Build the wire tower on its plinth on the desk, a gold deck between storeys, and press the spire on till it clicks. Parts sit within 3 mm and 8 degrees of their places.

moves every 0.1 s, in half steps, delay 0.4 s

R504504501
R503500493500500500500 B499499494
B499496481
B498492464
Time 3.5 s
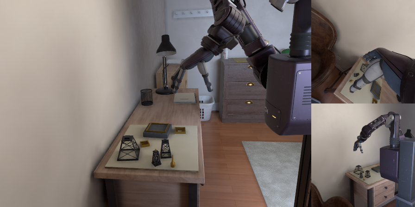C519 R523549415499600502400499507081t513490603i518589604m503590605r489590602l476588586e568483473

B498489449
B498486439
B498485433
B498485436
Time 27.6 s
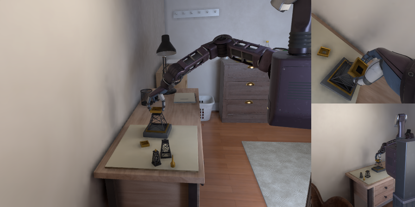C519 R496601519500600500403500523048t513508604i521569605m506569605r492535547l482535543e583532538

R507510503
R506508501t502519498m499491499r499501499
hold
hold
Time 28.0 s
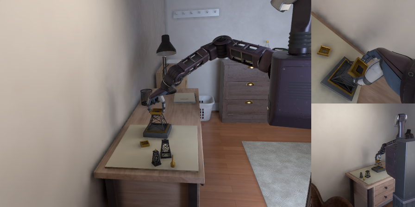C519 R495602519500600500403500523048t513508604i521569605m506569605r492535547l482535543e583533538

hold
R507504503t502514499i499493500m500493499
Rt501505500i500498500m500498500
R507504505t500499500i500501500m500501500
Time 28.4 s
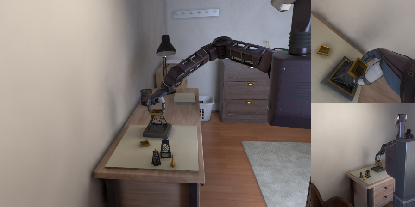C519 R495603519500600500403500523048t513508604i520569605m505569605r491536547l482535543e583534538

Rt500497500i500503500m500503500
Rt500495500i500505500m500505500
R506500501t499493500i500508500m500508500r500499503l500500501
R506488497t499495500i500506500m500506500l501499504
R507474493r500498506l500499504
R510462476500498500500t500500499r500499503l500499502
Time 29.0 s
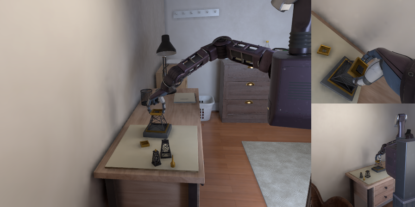C519 R496603519500600500403500523052t513506605i520571605m505571605r491536547l482535543e583534538

R513460455500494500500t500501500l500500501
R514474429500490500500r500500502l500500501
R517490408500488500500
R519508399500488500500
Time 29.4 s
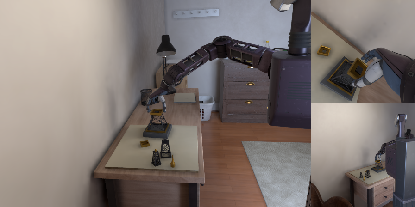C519 R496601518500600500403500523065t513500605i520578605m505578605r491535550l482534546e583533538

R519518397500488500500r500500502l501500501e434504446
R519524399500488500500l501500501e431508443
R520528401500486500500
R520530403500486500500r500500501l500500501
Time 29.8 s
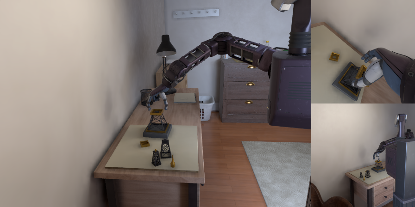C519 R497595506500600500401500517064t512501604i520578605m505578605r491534553l481534548e582529536

R520532403500488500500
R518532414500488500500
R514528429500488500500
R512524453500488500500
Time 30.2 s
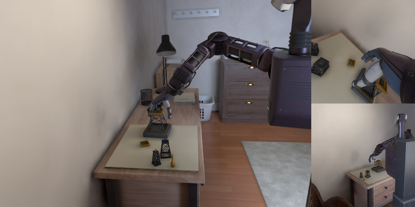C519 R500599486500600500400500509064t512501605i520578605m505578605r491534555l482534549e574529529

R511520472498492500500
R508514488
R506508497500498498500
hold
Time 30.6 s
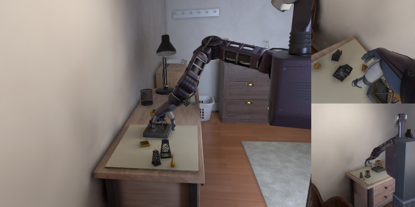C519 R502605468500600501400500500064t512501605i520578605m505578605r491534555l482534549e566532522

hold
hold
R506520501t500511500i499489500m500489500l501499501
R504538501
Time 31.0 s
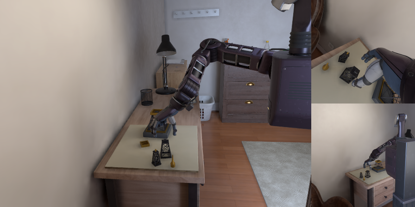C519 R503607464500600500400500496064t512501605i520578605m505578605r491534555l482534549e564534520

R505546503t500507500i500494500m500493500
R505536503t500505500i500499500m500498500r500500499
R506522501t500502500i500498500m500498500r501500500
Rt500504499i500496499m500496499r500500499l500500499
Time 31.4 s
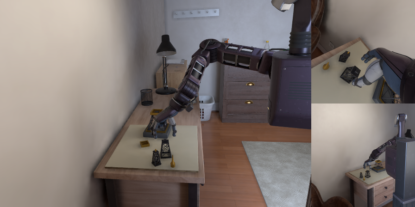C519 R503609464501600500400501496055t513506605i520573606m505573606r491534556l482533550e564535520

Rt500501500i500497500m500498500r500500501l500501500
Rt500506499i500497499m500496499r500500499l500500499
Rt500499500i500501500m500501500r500500501l500500501
Rt500504500i500495500m500495500
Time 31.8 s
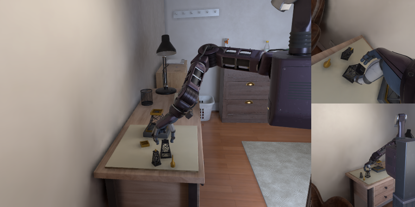C519 R503615464501600500400501496043t513512605i520568606m505567606r492534555l482533550e563540519

Rt500503500
hold
Rt500504500i500495500m500495500
Rt500503500i500495500m500495500r500500499
Rt500503500m500495500
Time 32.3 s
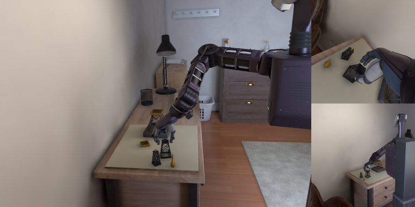C519 R503615464501600500400501496035t513516604i520564605m505563605r492534556l482533550e563540519

Rt500499500i500495500m500497500
Rt500504499i500499499l500500499
Rt501512498i499496499m500496498r500500498l500500498
Rt502519495i499494498m500493497l501500498
